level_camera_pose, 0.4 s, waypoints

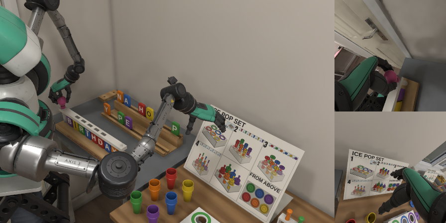R 147 684 956, 9 99 14, 97 -12 20, 96, tips 15 -12 123, 21 106 124, 4 106 125, -13 107 122, -28 104 102. L -489 837 1378, -2 100 1, 100 2 8, 29, tips 16 -24 124, 23 -67 125, 6 -68 125, -10 -43 56, -22 -42 51. Base. Camera 993, 1 54 84, 100 -2 0
R537671489509599514597488520096t500500500i500500500m500500500r500500500l500500500 L378709595498600501600502508029t500500500i500500500m500500500r500500500l500500500 B500500500

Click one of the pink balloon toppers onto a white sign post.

L378708595498600501600502508013t502468488i498516495m500516494
